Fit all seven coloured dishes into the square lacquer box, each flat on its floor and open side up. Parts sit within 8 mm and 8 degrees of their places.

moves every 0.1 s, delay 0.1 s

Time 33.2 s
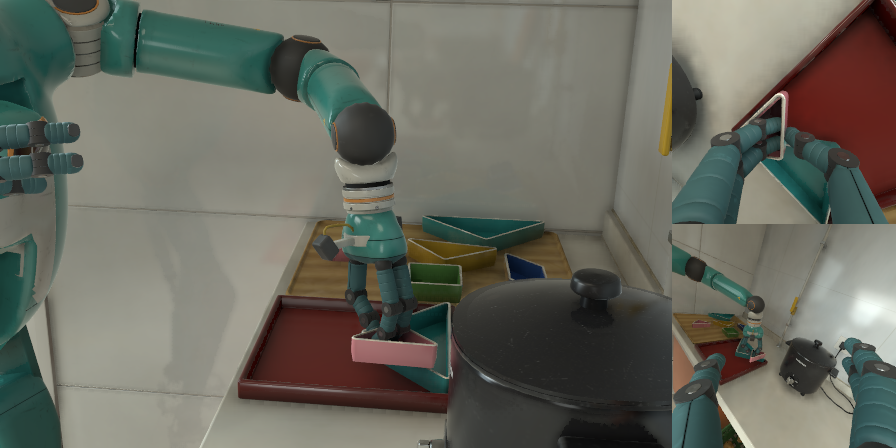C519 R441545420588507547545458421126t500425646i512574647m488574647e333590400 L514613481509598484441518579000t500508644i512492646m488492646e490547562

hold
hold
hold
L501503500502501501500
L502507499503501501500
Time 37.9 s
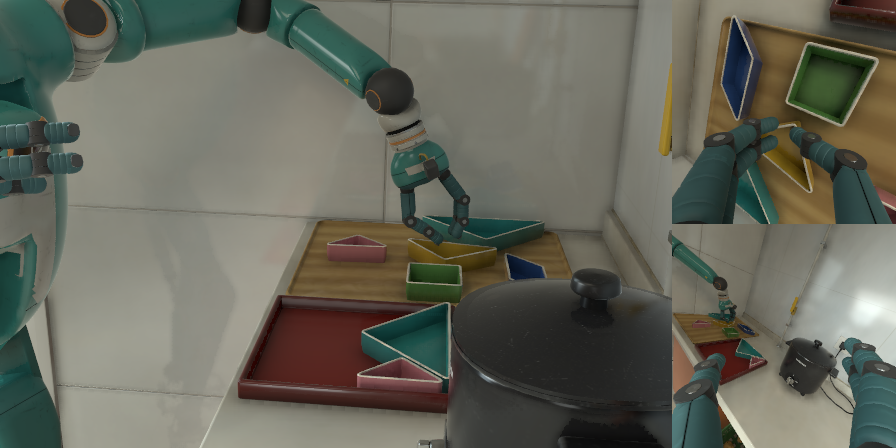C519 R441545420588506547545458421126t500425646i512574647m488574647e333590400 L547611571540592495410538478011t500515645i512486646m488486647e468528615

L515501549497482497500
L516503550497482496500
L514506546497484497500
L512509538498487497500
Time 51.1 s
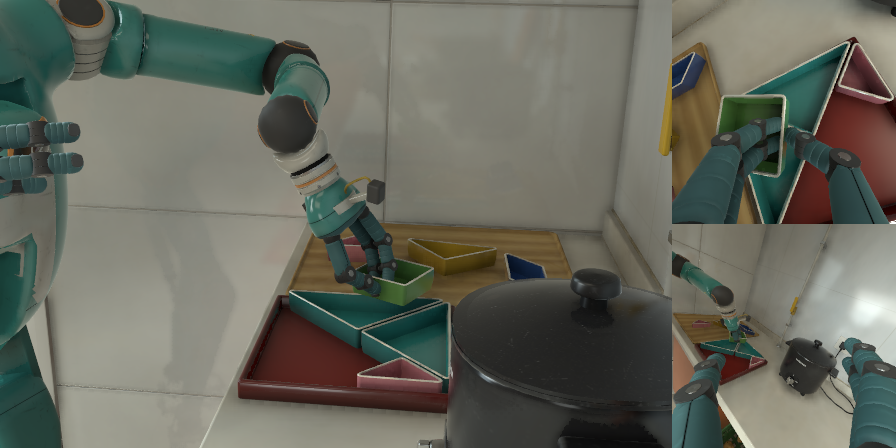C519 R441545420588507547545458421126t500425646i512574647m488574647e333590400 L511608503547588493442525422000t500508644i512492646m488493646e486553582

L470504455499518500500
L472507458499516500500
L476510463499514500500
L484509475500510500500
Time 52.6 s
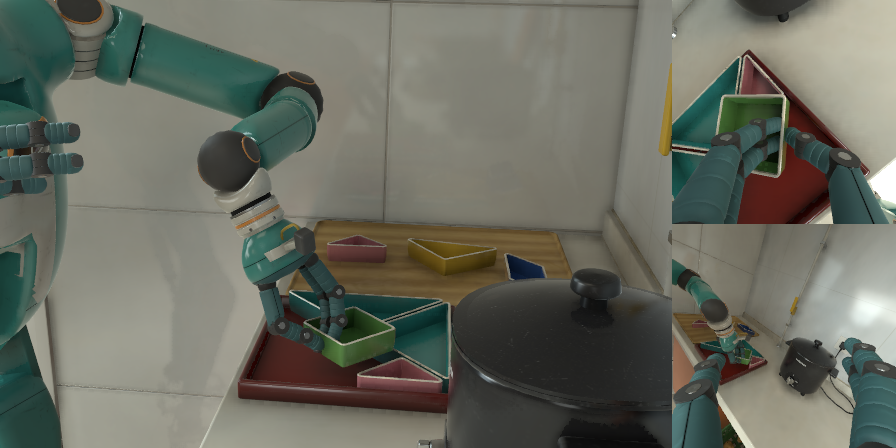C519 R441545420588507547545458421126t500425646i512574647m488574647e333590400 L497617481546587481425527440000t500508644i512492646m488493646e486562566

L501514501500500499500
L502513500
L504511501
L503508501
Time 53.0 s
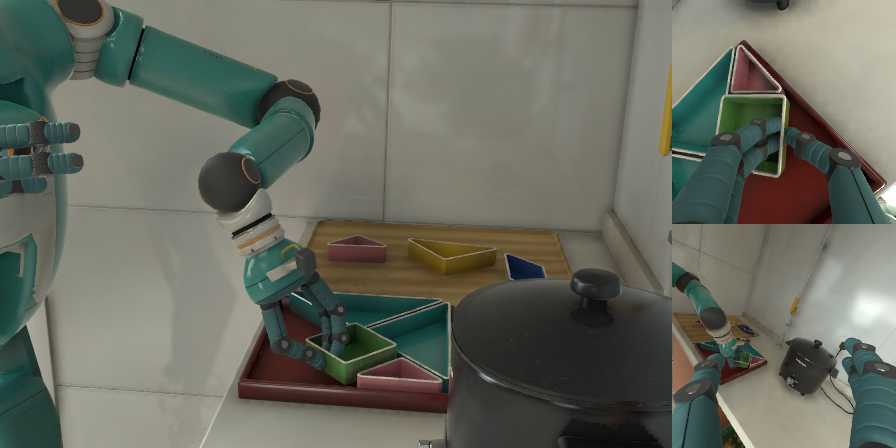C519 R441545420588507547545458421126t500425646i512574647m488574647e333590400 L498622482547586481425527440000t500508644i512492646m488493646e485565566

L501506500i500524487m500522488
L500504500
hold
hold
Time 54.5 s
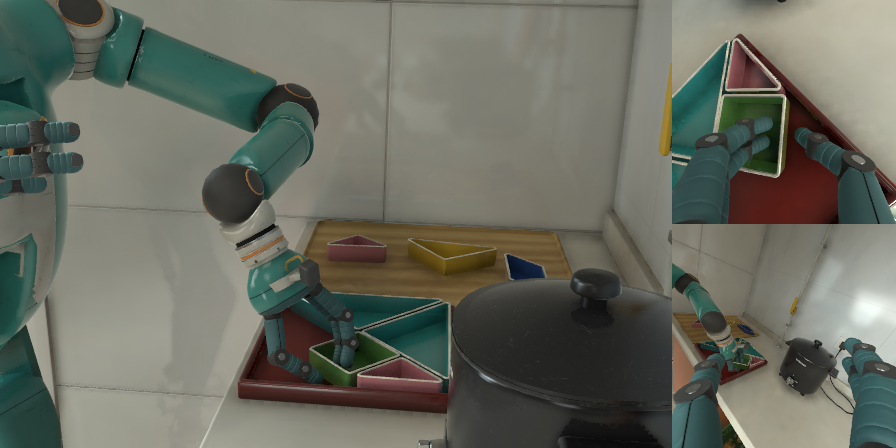C519 R441545420588506547545458421126t500425646i512574647m488574647e333590400 L499625482547586481425527440025t500521645i512479646m488477647e485565566

L500484500
L502473503500499500500
L504466510500498501500
L509471522499496501500t500499500
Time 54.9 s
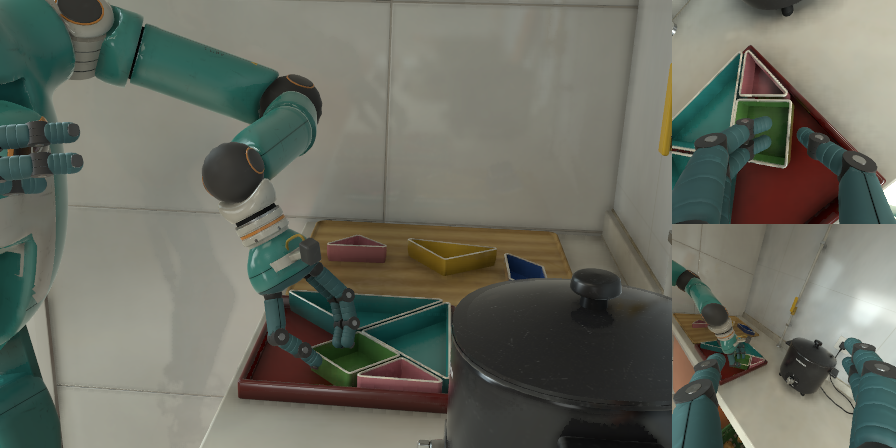C519 R441545420588506547545458421126t500425646i512574647m488574647e333590400 L500614484547586481426527439027t500523646i512479646m488478646e486560568

L515484536497494502500
L519496546497493502500
L521499549497492502500
L520500549497492503500
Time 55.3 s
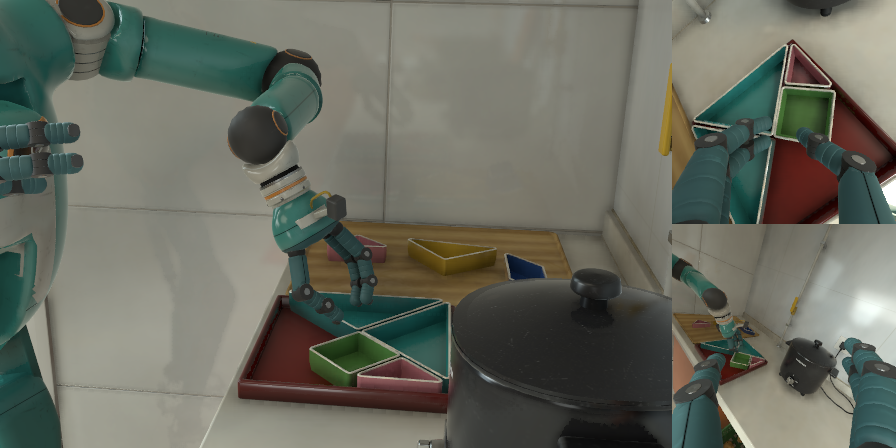C519 R441545420588506547545458421126t500425646i512574647m488574647e333590400 L508610501546587482432522431026t500522645i512479646m488478646e484553586

L520500548497492503500
L520501548497493502500
L521501549497493502500
L520500549497492502500
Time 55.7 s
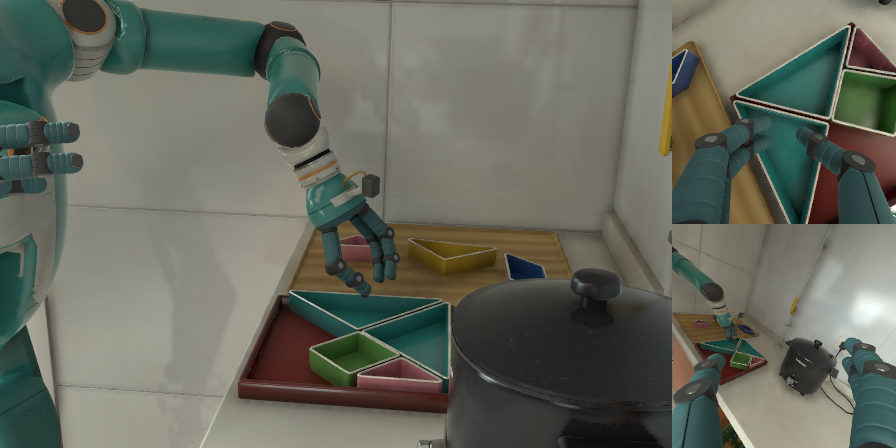C519 R441545420588506547545458421126t500425646i512574647m488574647e333590400 L517611522545588483439516422026t500522645i512479646m488478646e477544604

L520499549497492502500
L520500548497492502500
L521500549497492502500
L521500549496492502500
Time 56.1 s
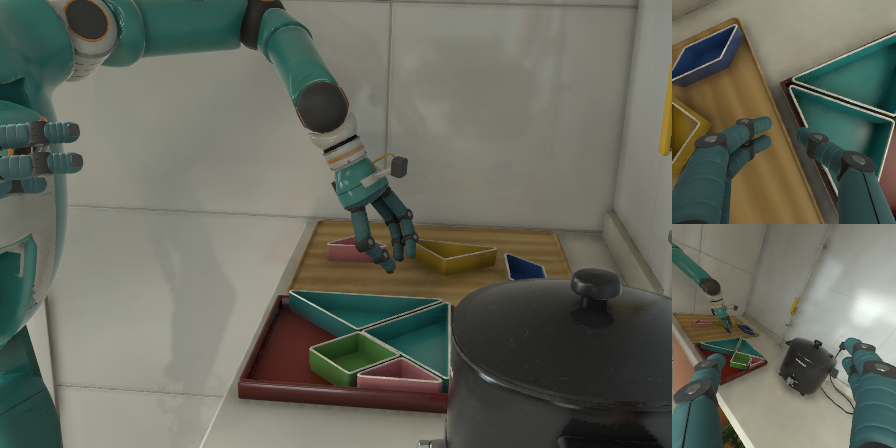C519 R441545420588506547545458421126t500425646i512574647m488574647e333590400 L526610543544588485448511415026t500522645i512479646m488478646e469533615

L521500549496492502500
L520500548497492503500
L520500548497492503500
L520501549497492502500
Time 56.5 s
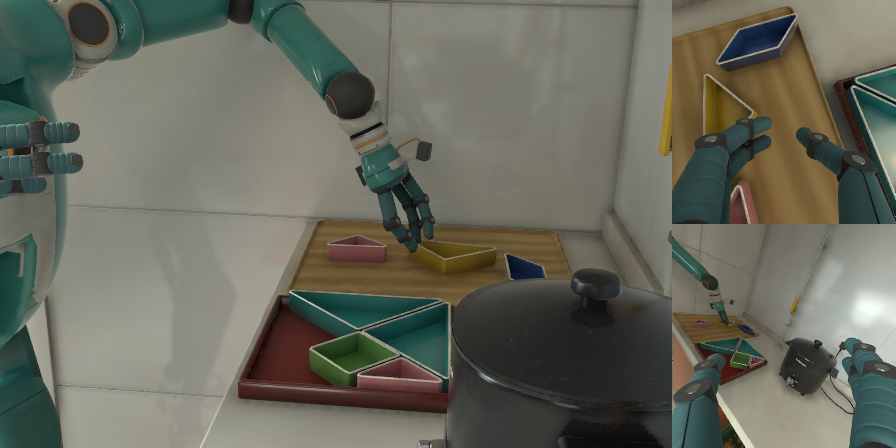C519 R441545420588506547545458421126t500425646i512574647m488574647e333590400 L535610563542589485459504409026t500522645i512479646m488478646e463524619

L520503549497492502500
L519506545498493502500
L516509537498494501500
L511509526498496501500
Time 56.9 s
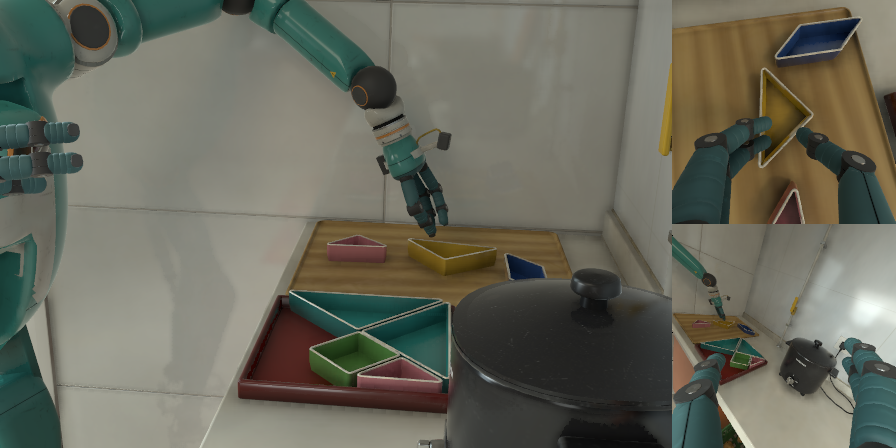C519 R441545420588507547545458421126t500425646i512574647m488574647e333590400 L544613582542590486468499405026t500522645i512479646m488478646e462523621

L506507515
L503503506500499500500
hold
hold
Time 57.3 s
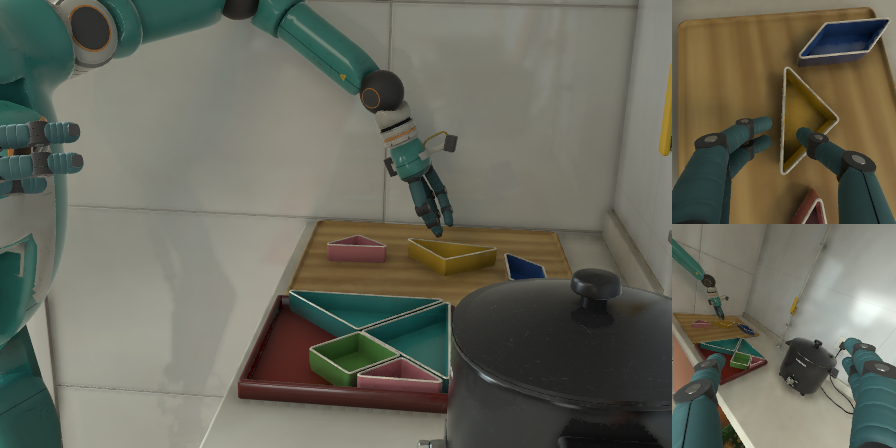C519 R441545420588507547545458421126t500425646i512574647m488574647e333590400 L545615586541590486470498405026t500522645i512479646m488478646e462524621

hold
L500506500t500495500i500505500m500504500
L500511500
L500514500t500495500m500504500
L500514500t500495500i500505500m500505500
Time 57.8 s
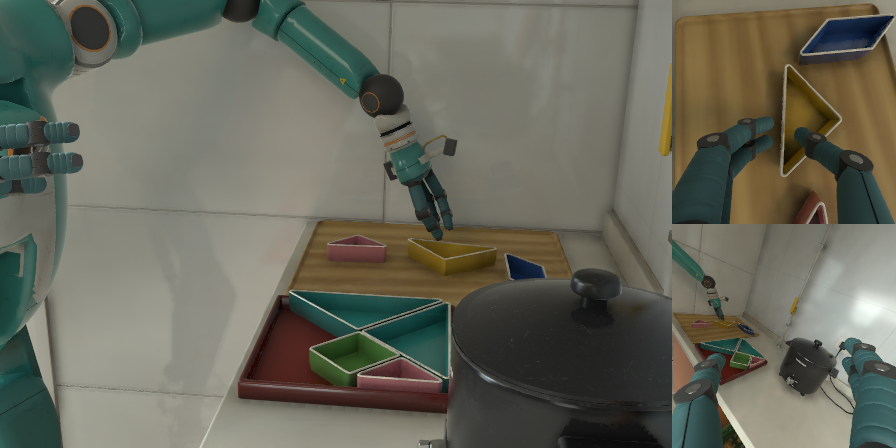C519 R441545420588507547545458421126t500425646i512574647m488574647e333590400 L545617586541590486470498405019t500518645i512483646m488481646e463527620

L500514501t500495500i500505500e504507497
L500513501500499500500t500495500i500505500m500505500
L501507499t500495500i500505500m500505500
Lt500495500i500505500m500505500
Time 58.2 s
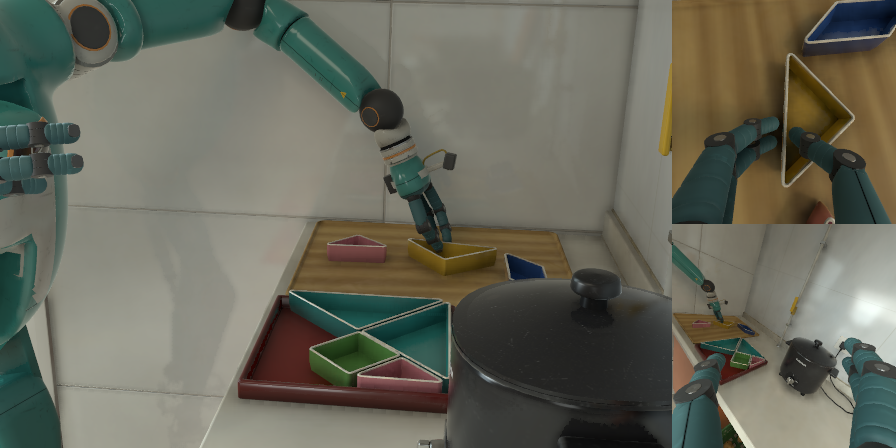C519 R441545420588507547545458421126t500425646i512574647m488574647e333590400 L546623586541590486471498404008t500513645i512488647m488486646e464529620

Lt500495500i500505500m500505500
Lt500497500i500505500m500505500
Lt500500499i500500499m500502500
L500499500t500488494i500509496m500508496
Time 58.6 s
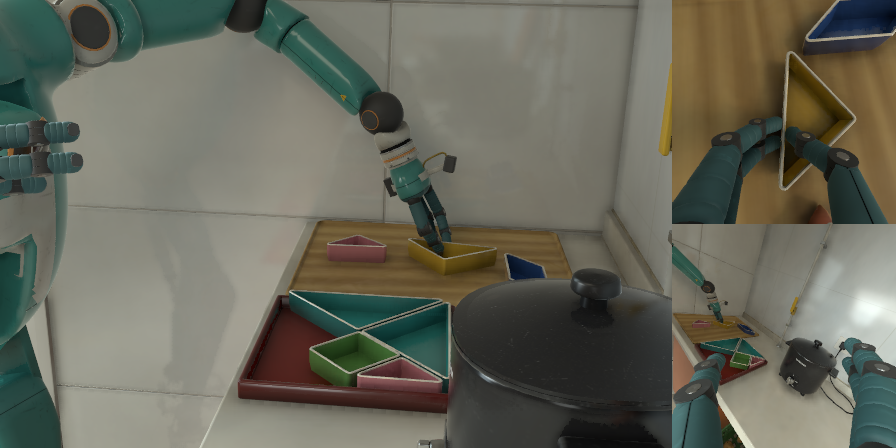C519 R441545420588507547545458421126t500425646i512574647m488574647e333590400 L546623586541590486471498404002t500510646i512491647m488490647e464529620

L500489500t500477487i500517491m500516492
L500476500t500469480i500524487m500522487
L499466498t500471481m500522488
L495464492500502500500t500472482
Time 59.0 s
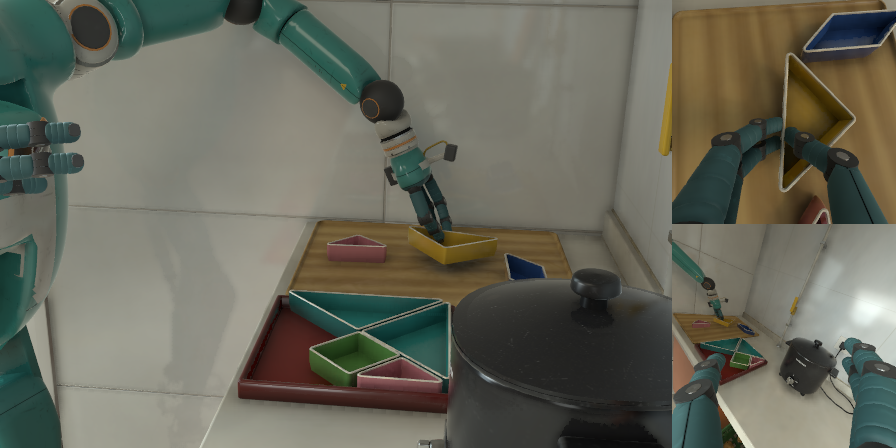C519 R441545420588506547545458421126t500425646i512574647m488574647e333590400 L545615586541590486471499404000t500507645i512492646m488492646e462524620

L487473478500505501500
L478486463500507501500
L474496454500508500500
L472500452499509500500
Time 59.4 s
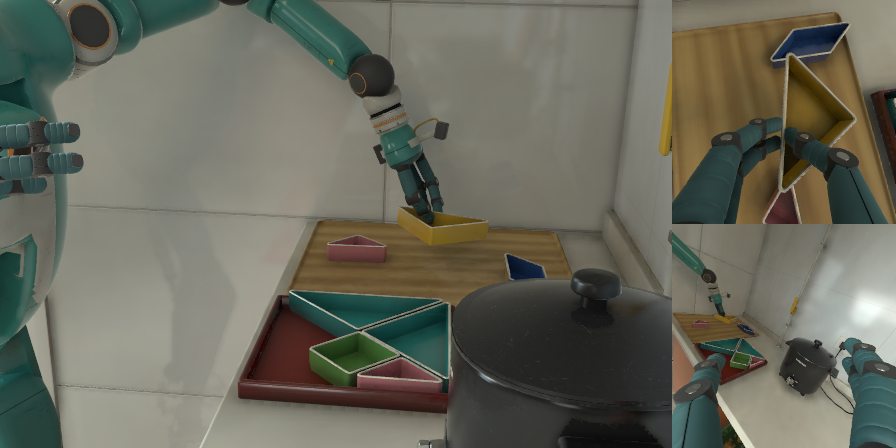C519 R441545420588507547545458421126t500425646i512574647m488574647e333590400 L537607572540590483463499407000t500507645i512492646m488492646e460518620

L472502451499510500500
L472501451499510500500
L472501452500509500500
L472501451500509500500
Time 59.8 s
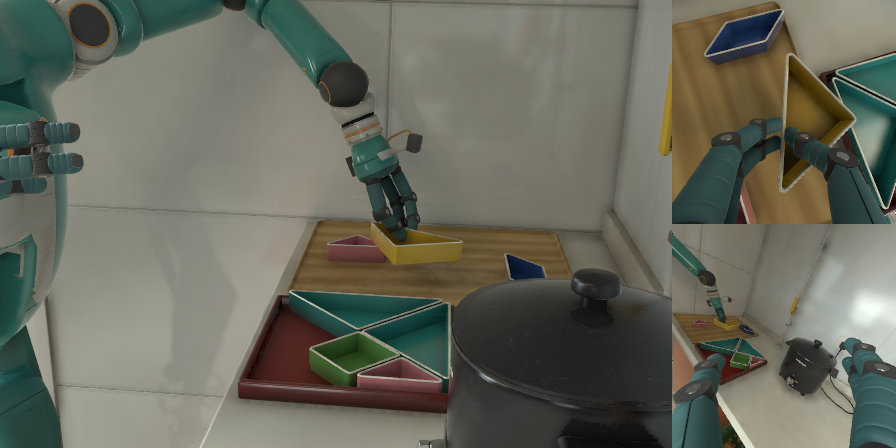C519 R441545420588507547545458421126t500425646i512574647m488574647e333590400 L525607552537590477450499413000t500507645i512492646m488492646e463522619

L472501451499510500500
L472502452499510501500e515520489
L472501452499509501500
L472501451499509500500
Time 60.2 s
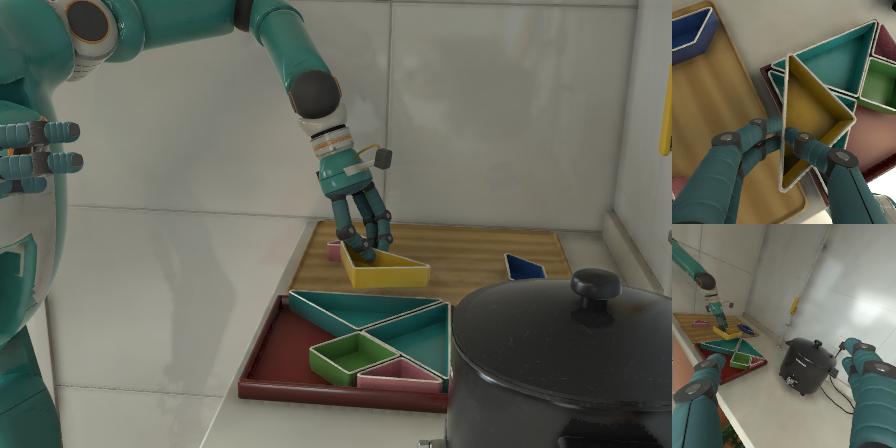C519 R441545420588506547545458422126t500425646i512574647m488574647e333590400 L512608531533590472438498421000t500507645i512492646m488492646e469531615

L471503452499510500500
L472501452500510500500
L472501452500509500500
L473503452499509500500
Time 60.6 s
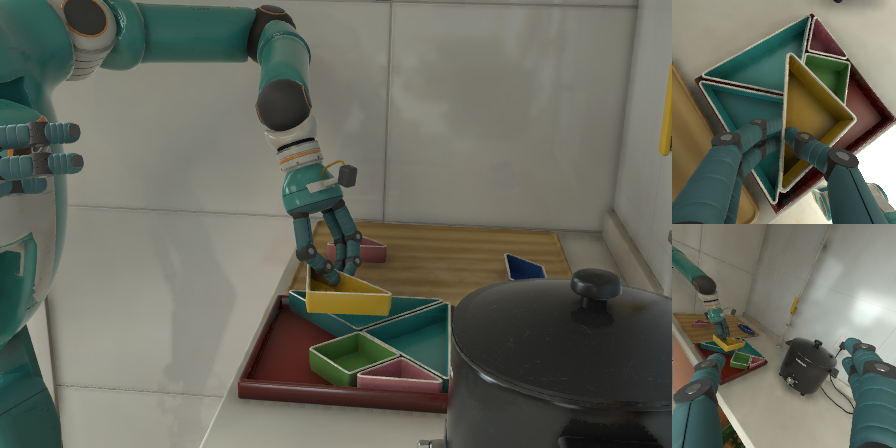C519 R441545420588507547545458421126t500425646i512574647m488574647e333590400 L499609510529590467428498431000t500507645i512492646m488492646e477544604

L474507455499509500500e517526464
L477509460500508500500e514523465
L484509472500505500500e509517475
L491506485499503500500
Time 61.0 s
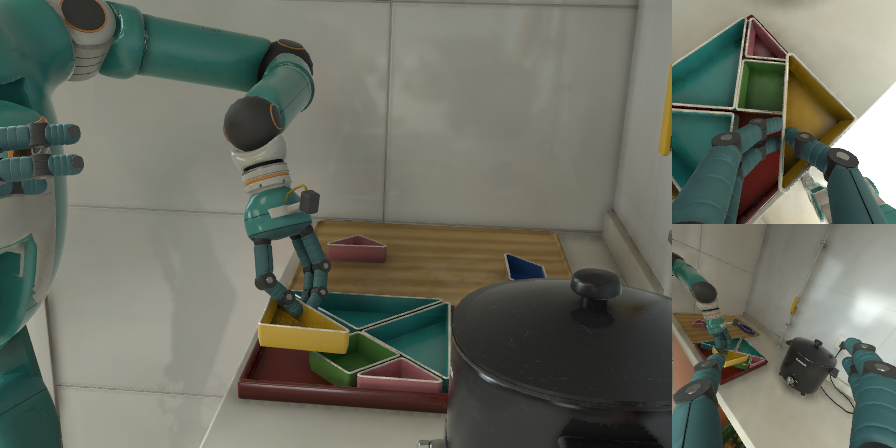C519 R441545420588506547545458421126t500425646i512574647m488574647e333590400 L489612494525590464421498439000t500507645i512492646m488492646e483554590

L496504494
hold
L500501500
hold
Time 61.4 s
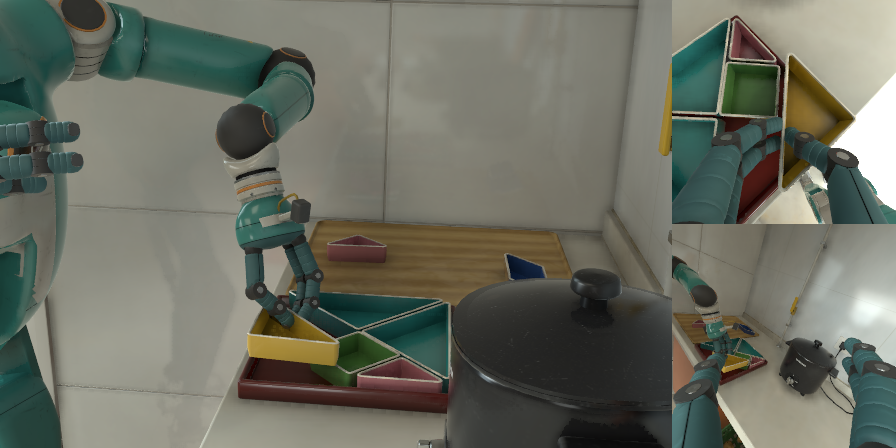C519 R441545420588507547545458421126t500425646i512574647m488574647e333590400 L488613492525590463420497440000t500507645i512492646m488492646e483555588

L500500500
hold
L500498500
L501490502
L503481506500499500500
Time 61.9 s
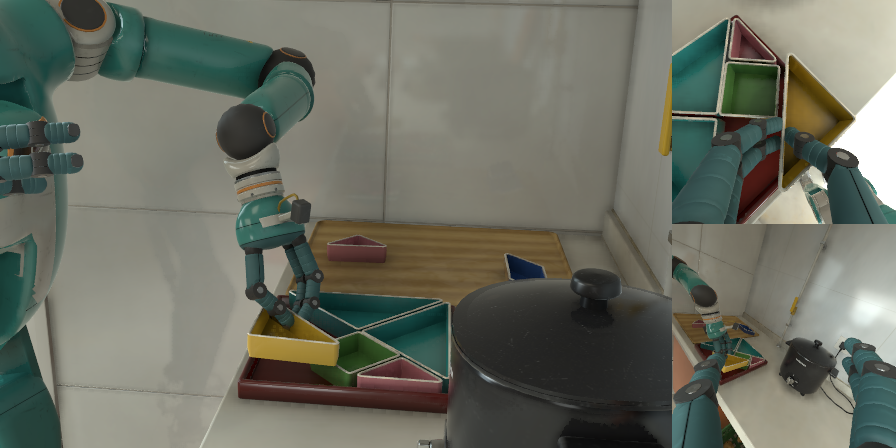C519 R441545420588507547545458421126t500425646i512574647m488574647e333590400 L488611493525590463420497440000t500507645i512492646m488492646e483554589

L511482519501496500500
L519488533501493500500
L525494543501492500500
L527498546500491500500
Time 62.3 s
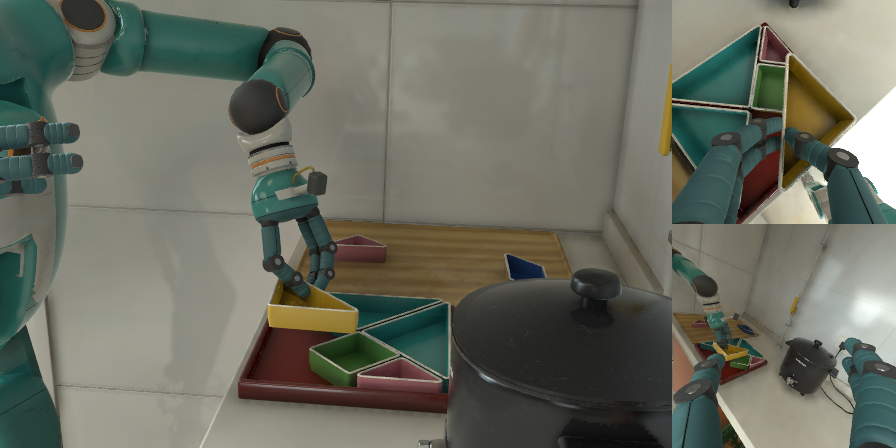C519 R441545420588506547545458421126t500425646i512574647m488574647e333590400 L496606505528590466425498433000t500507645i512492646m488492646e480545599

L527501546501491500500
L526502546501491500500
L527501545501491499500
L527501546501491499500
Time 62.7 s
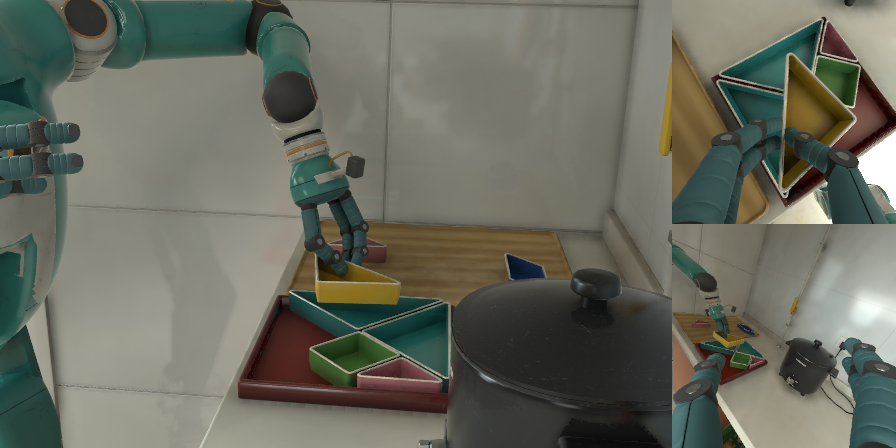C519 R441545420588506547545458421126t500425646i512574647m488574647e333590400 L508606524533590471435499424000t500507645i512492646m488492646e472535612

L527501546501491500500
L527501546501491500500
L527501546501491499500
L527501546501491499500
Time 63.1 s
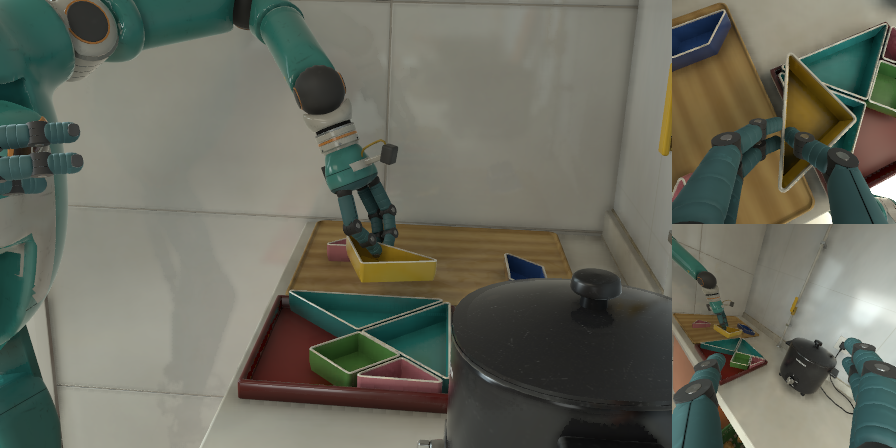C519 R441545420588506547545458421126t500425646i512574647m488574647e333590400 L520607544536590477446501416000t500507645i512492646m488492646e465525618

L527500545501491500500
L527500546501490500500
L527501546501490499500
L527502546501491499500
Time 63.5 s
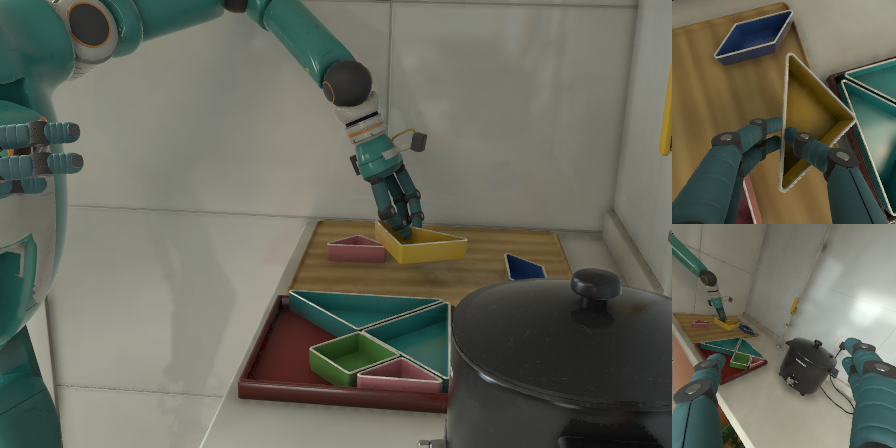C519 R441545420588506547545458421126t500425646i512574647m488574647e333590400 L533607563540590483458502409000t500507645i512492646m488492646e462520620

L527504546501491499500
L526508544501491499500
L521517536500493500500
L516524527500495500500
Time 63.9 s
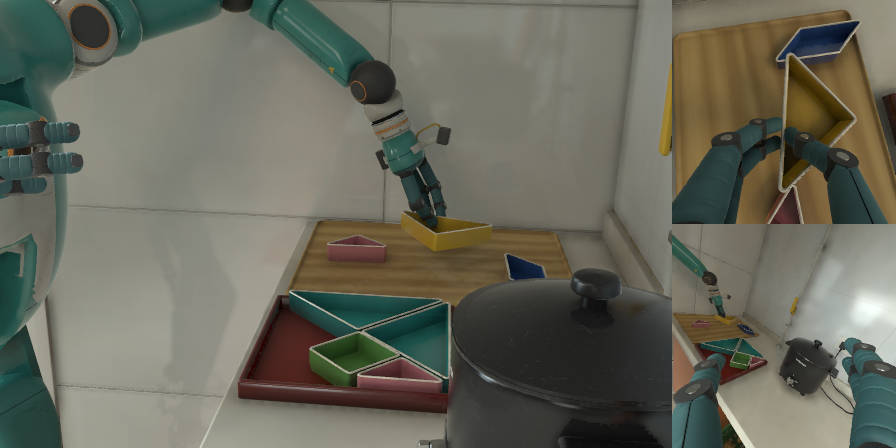C519 R441545420588507547545458421126t500425646i512574647m488574647e333590400 L544612581542590489469502405000t500507645i512492646m488492646e462523620

L509525515
L503522505
L500518500
L500515499e504507497
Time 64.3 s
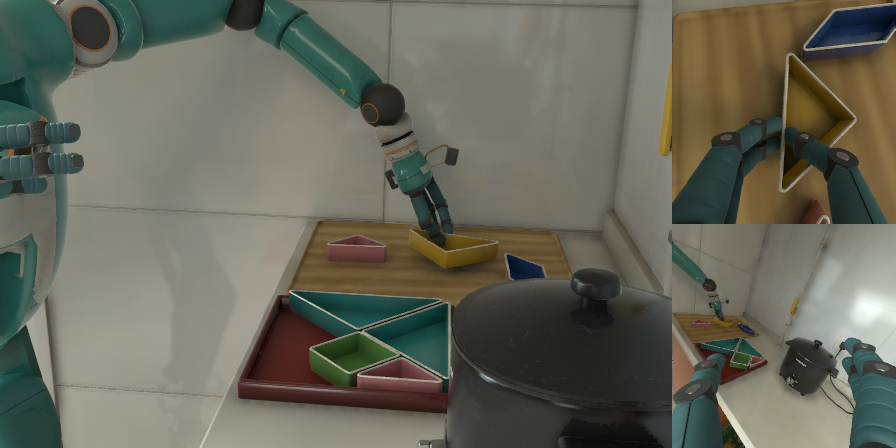C519 R441545420588507547545458421126t500425646i512574647m488574647e333590400 L546621585542590490471503404000t500507645i512492646m488492646e464530620

L500509500
Lt500473483i500524487
hold
hold
Lt500479488i500518491m500517491
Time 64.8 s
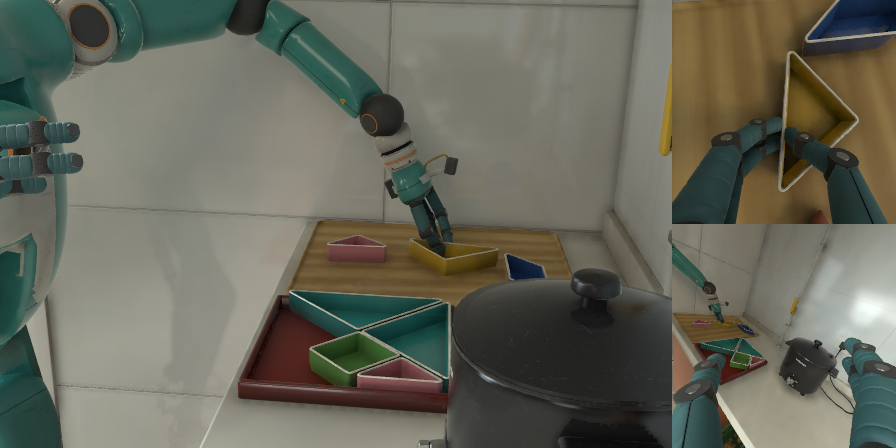C519 R441545420588507547545458421126t500425646i512574647m488574647e333590400 L546623585542590490472503404000t500507645i512492646m488492646e465530619

Lt500493497i500507498m500506498
L500501500t500501500i500499500m500499500
Lt500502500i500498500m500498500
Lt500503500i500497500m500497500
Lt500504500i500496500m500496500
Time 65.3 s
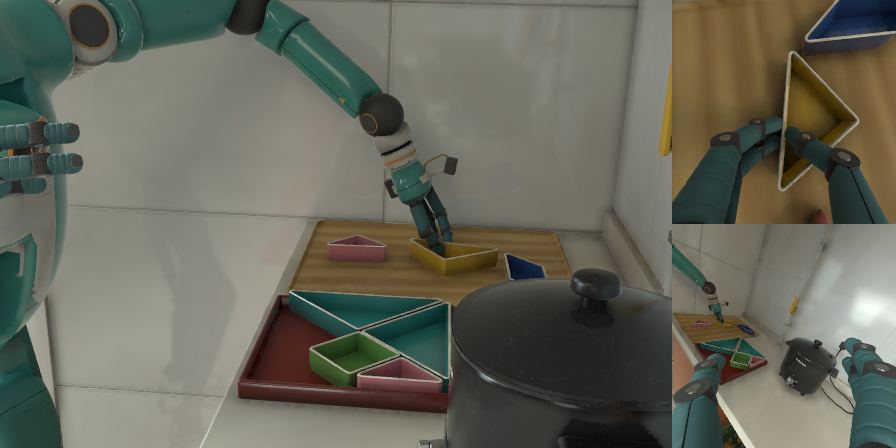C519 R441545420588507547545458421126t500425646i512574647m488574647e333590400 L546624585542590490472503404003t500510645i512490646m488490646e465530619

Lt500506500i500495500m500495500
Lm500497500
Lm500498500
hold
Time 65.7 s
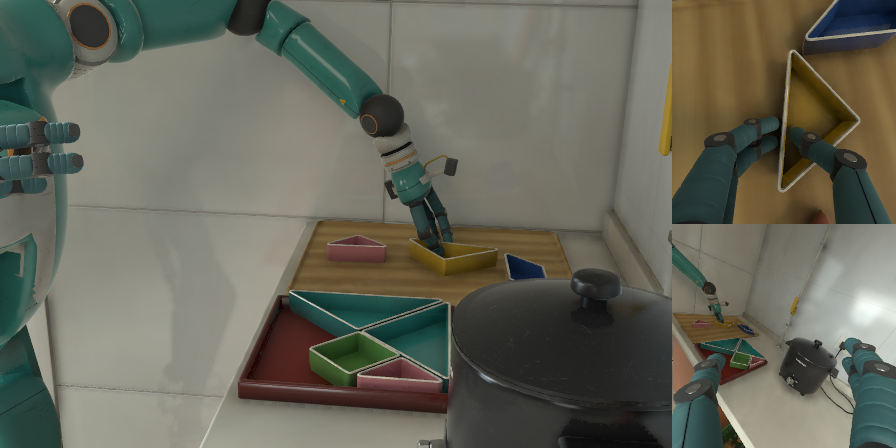C519 R441545420588506547545458421126t500425646i512574647m488574647e333590400 L546624585542590490472503404013t500516645i512485646m488485646e465530619

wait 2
L500499500
L500492500
L500484500
L500480500
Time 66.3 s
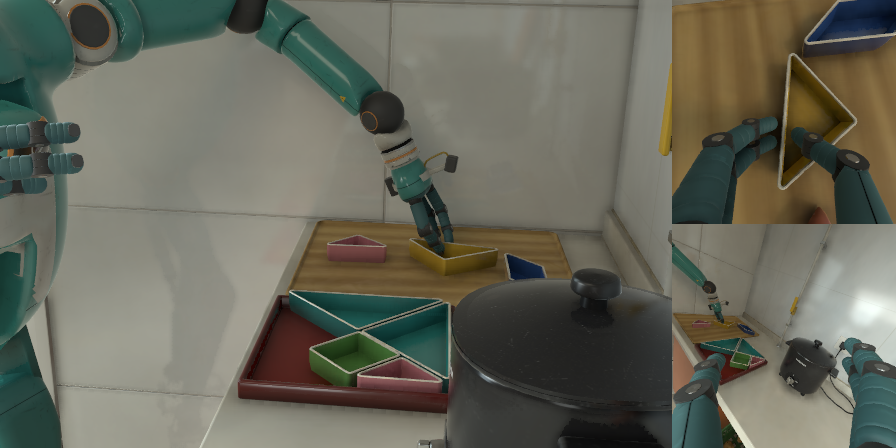C519 R441545420588507547545458421126t500425646i512574647m488574647e333590400 L546620585542590490471503404014t500516645i512485647m488485646e464528619

L500480500
L500485500
L500491500
hold
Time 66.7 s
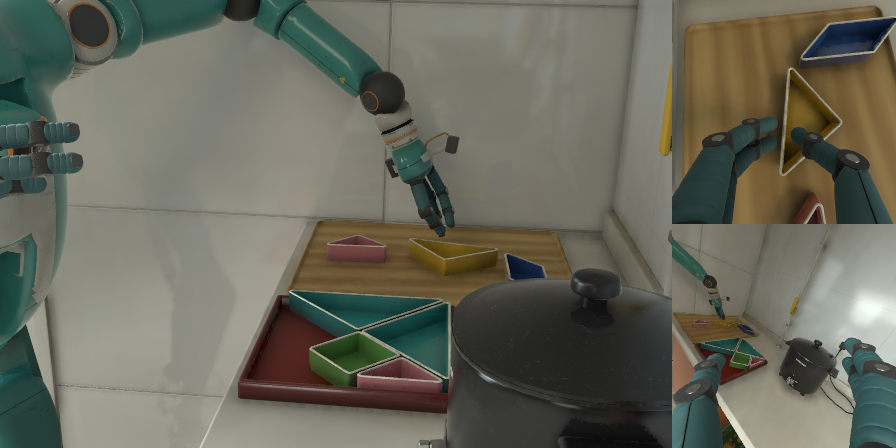C519 R441545420588507547545458421126t500425646i512574647m488574647e333590400 L546614585542590490471503404014t500516645i512485647m488485646e463524620

L500499500
hold
hold
L500501500499501501500t500506500i500494500m500494500
L500501500497503501500
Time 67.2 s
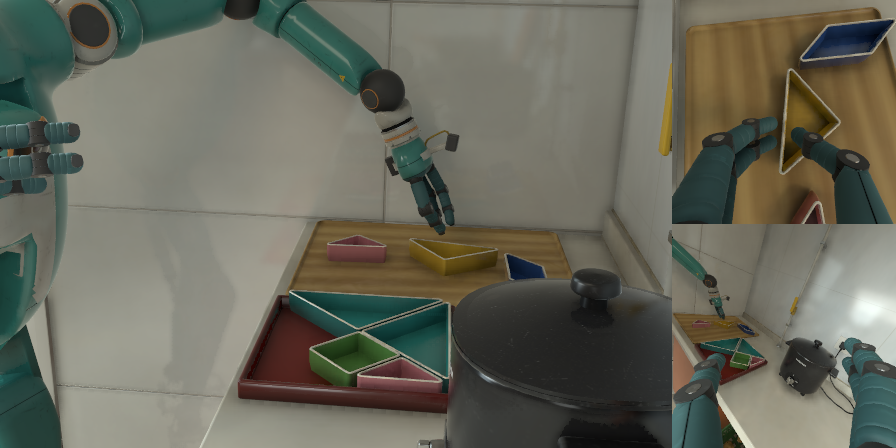C519 R441545420588506547545458421126t500425646i512574647m488574647e333590400 L546614585542590489471502404016t500517645i512484647m488484646e463524620

L500501501497504500500
L501501501498503500500
hold
hold
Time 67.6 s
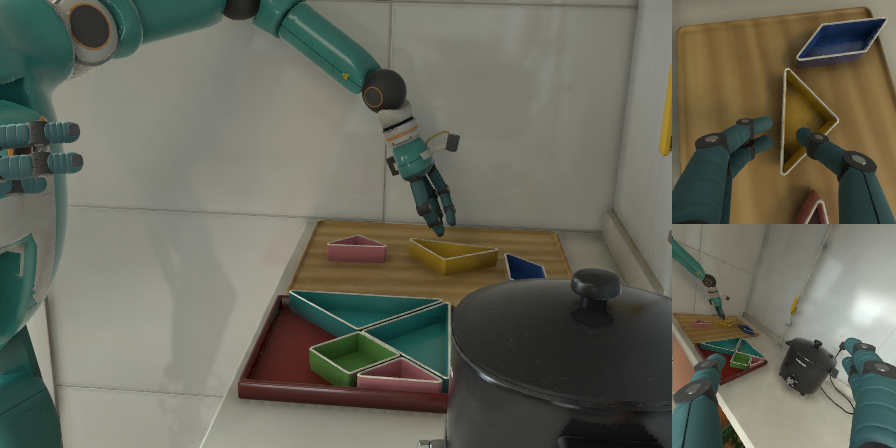C519 R441545420588507547545458421126t500425646i512574647m488574647e333590400 L546614585541590485467499406026t500522645i512479647m488479646e463524620

hold
L499505500t500496500i500505500m500504500
L499511500
L500515500t500496500i500505500m500504500
L501515500t500496500i500505500m500505500
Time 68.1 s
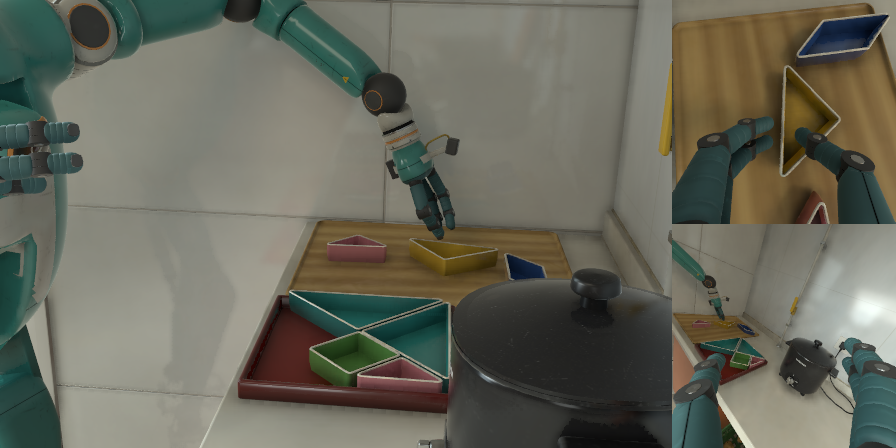C519 R441545420588507547545458421126t500425646i512574647m488574647e333590400 L546617585541590485467499406019t500519645i512483647m488482646e463527620

L500514501499500500500t500496500i500505500
L500513500t500496500i500505500m500505500
L500508500t500496500i500505500m500505500
L500503500t500496500i500505500m500505500
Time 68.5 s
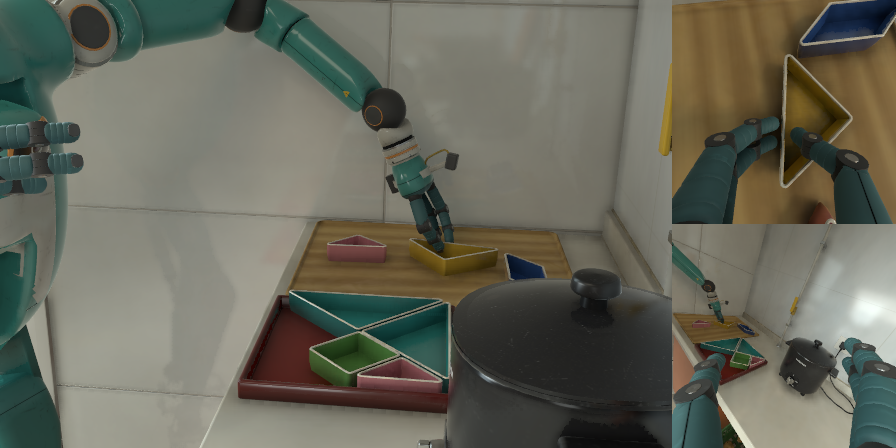C519 R441545420588507547545458421126t500425646i512574647m488574647e333590400 L546623585540590484467498406010t500515645i512488647m488487646e464530620

Lt500496500i500505500m500505500
Lt500496500i500503500m500505500
Lt500496500i500500499m500505500
L500498500t500499500i500502499m500501500
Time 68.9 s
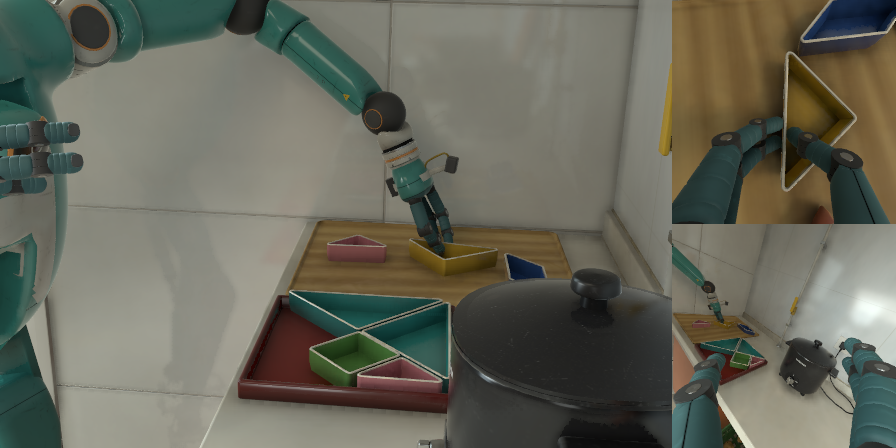C519 R441545420588507547545458421126t500425646i512574647m488574647e333590400 L546623585541590484467498406002t500511645i512491647m488491647e464530620

L500489500t500489495i500511496m500509496
L500477500t500478487i500519491m500517490
L499466498500501500500t500471481i500524487m500523487
L495463493i500522488
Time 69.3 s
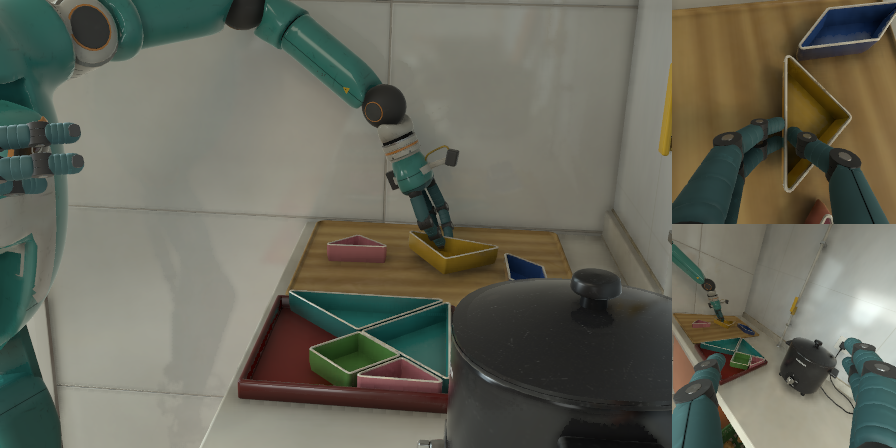C519 R441545420588507547545458421126t500425646i512574647m488574647e333590400 L546617585541590484467498406000t500510645i512494646m488493646e463525620

L487473478500504501500t500472482i500523488
L478486463500507500500
L473496454500508500500
L472499452499509500500
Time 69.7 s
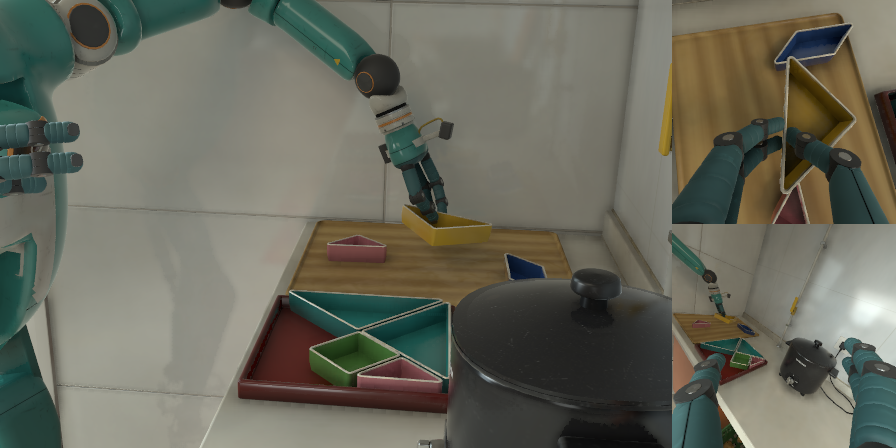C519 R441545420588507547545458421126t500425646i512574647m488574647e333590400 L539607574539590481460498408000t500509644i512494646m488493646e460518621

L472502451499509500500
L472502451500509500500
L472501451499509500500
L471501452499509501500
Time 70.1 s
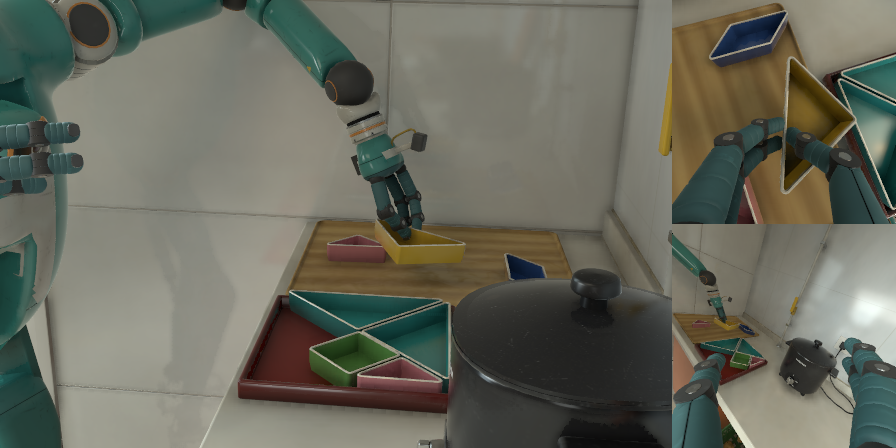C519 R441545420588507547545458421126t500425646i512574647m488574647e333590400 L527607553537590476449498414000t500509644i512494646m488493646e463522619

L471502452499509501500
L472501452500509500500e515522489
L472501452500508500500e518524484
L472501452499508500500e518525483
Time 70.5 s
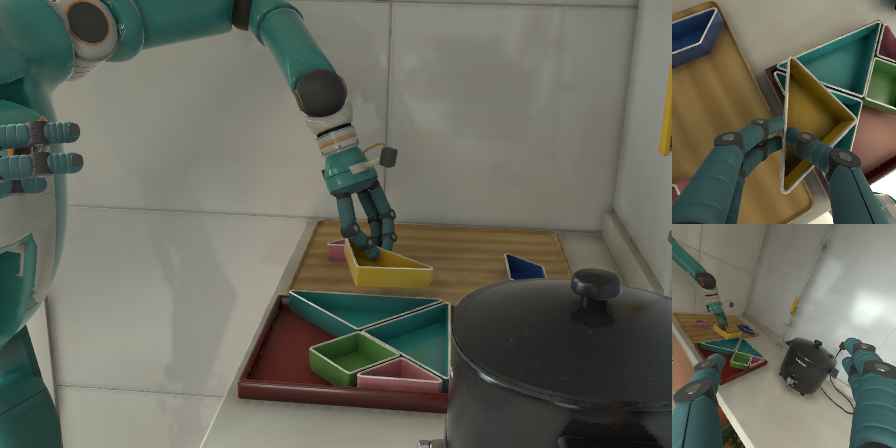C519 R441545420588506547545458421126t500425646i512574647m488574647e333590400 L514608533533590471438498422000t500509644i512494646m488493646e469532615

L471503452499509500500e519528479
L472500452499509500500e519530474
L472501452500509500500e520530469
L472503452500509500500e520529465
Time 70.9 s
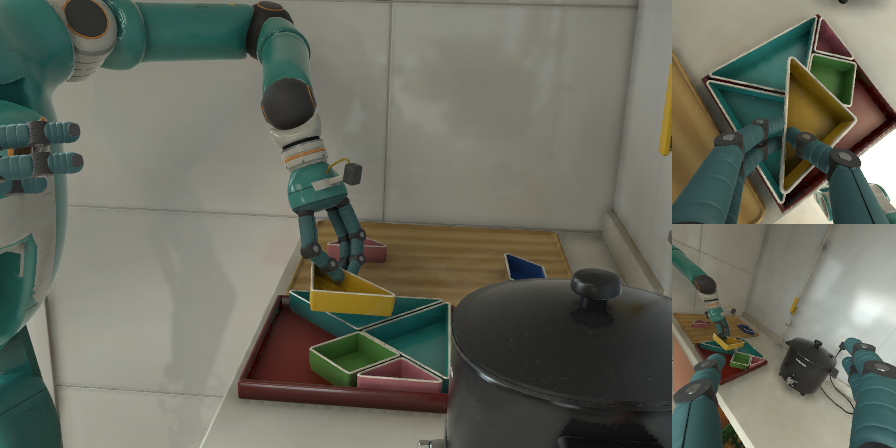C519 R441545420588506547545458421126t500425646i512574647m488574647e333590400 L501608513529590467428497430000t500509644i512494646m488493646e477544604

L474507455500508500500e517527464
L477509461499507500500
L484509473499505500500
L491508486
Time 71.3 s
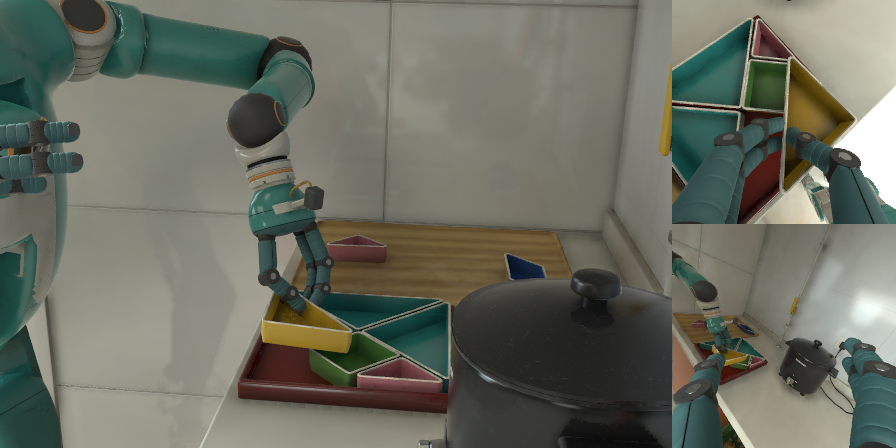C519 R441545420588506547545458421126t500425646i512574647m488574647e333590400 L490611495525590463421497439000t500509644i512494646m488493646e482555590

L496503494500501500500
hold
L500500499
hold
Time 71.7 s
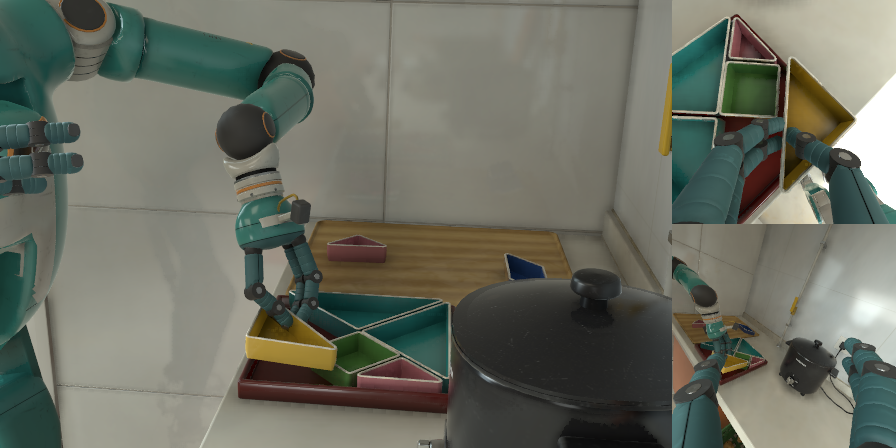C519 R441545420588507547545458421126t500425646i512574647m488574647e333590400 L488613492525590463420497440000t500509644i512494646m488493646e483556588

hold
hold
L501490502
L503481506500499500500
L511481519500496499500
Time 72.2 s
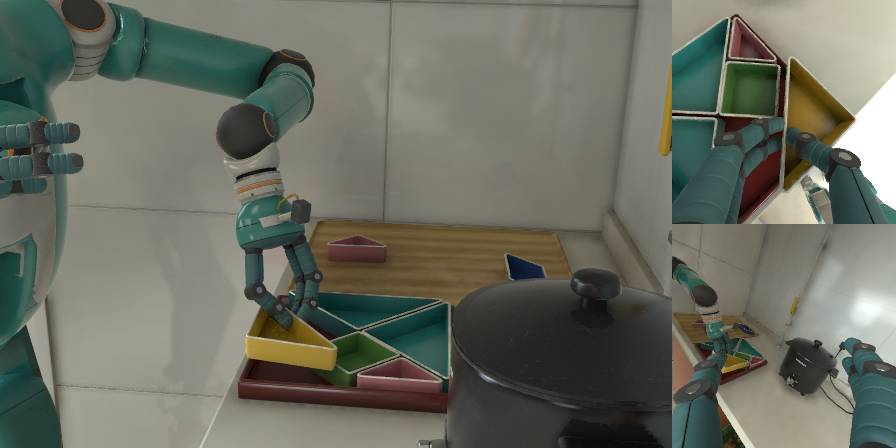C519 R441545420588507547545458421126t500425646i512574647m488574647e333590400 L489610493525590463420497440000t500509644i512494646m488493646e483553589

L519488534500494499500
L525494543499492499500
L527499546499492500500
L527501546500492499500
